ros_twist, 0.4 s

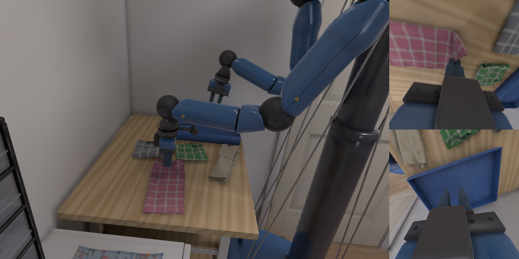R 361 -272 162, 18 0 -98, 97 -17 17, 24. L 540 60 70, 0 -12 -99, 1 -99 12, 3. Base. Camera 480 828 583, -3 -90 -44, -100 0 6

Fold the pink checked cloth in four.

right_twist: {linear: {x: 0.000, y: 0.000, z: 0.000}, angular: {x: 0.00, y: 0.00, z: 0.00}}
right_gripper: {position: 0.024}
left_twist: {linear: {x: -0.001, y: 0.048, z: 0.012}, angular: {x: -0.10, y: 0.00, z: 0.00}}
left_gripper: {position: 0.004}
cmd_vel: {linear: {x: 0.000, y: 0.000}, angular: {z: 0.000}}
